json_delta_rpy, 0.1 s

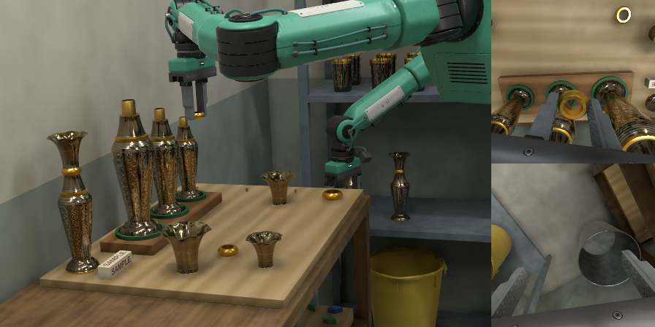R 561 -127 746, 0 0 -100, 0 100 0, 110. L 521 458 1106, 0 1 -100, -18 98 1, 35. Base. Camera -692 1599 1394, 67 -71 -24, -74 -67 -6

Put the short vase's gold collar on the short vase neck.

{"left": {"position": {"x": 16.8, "y": -15.4, "z": 0.3}, "rotation": {"roll": 0.0, "pitch": 0.1, "yaw": -0.2}, "grip": 0.00}}
